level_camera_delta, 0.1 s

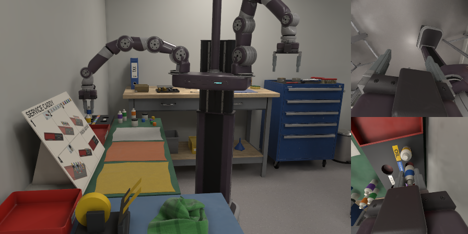R -502 341 1617, 0 100 0, -99 0 -12, 27. L 526 76 1365, 1 100 0, -93 1 36, 94. Base. Camera 431, 0 22 97, 100 -1 0

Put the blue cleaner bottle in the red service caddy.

R500501501500500500495 L500500500 B500500500
